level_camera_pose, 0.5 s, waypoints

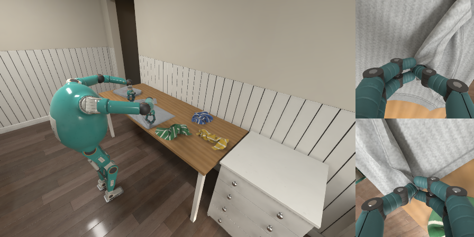R -230 820 1242, 1 100 -1, 97 -1 22, 0, tips 0 -5 142, 12 7 144, -12 5 144. L -529 795 1659, 1 100 -1, -55 0 -83, 0, tips 0 6 142, 12 -6 144, -12 -6 144. Base. Camera 1666, 2 52 85, 100 -5 0
R443705561501600499597499522000t500500500i500500500m500500500 L368699665501600499445500417000t500500500i500500500m500500500 B500500500

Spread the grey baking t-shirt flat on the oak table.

R443709561501600499600499510000t500522485i500481490m500484490 L369708666501600500445500416000t500478486i500518491m500517491
